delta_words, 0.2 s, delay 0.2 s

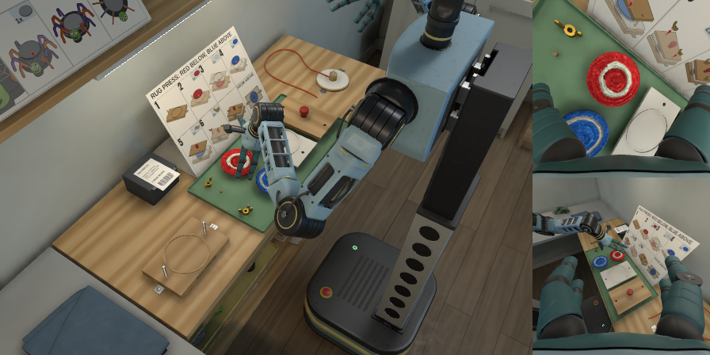R 229 733 1239, -77 45 -45, -49 3 87, 112, tips 19 -66 131, 19 66 131, -19 66 131, -19 -66 131. L -63 1046 1003, -32 90 30, 2 -31 95, 112, tips 19 94 113, 19 -92 115, -19 -92 115, -19 95 113. Base. Camera 1141, 0 76 65, 100 0 0

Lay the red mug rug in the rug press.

R tipaway 0 L left 5 down 10 away 3 tipnear 5 tipright 5t500482512i500517511m500517511r500482512 B500500500
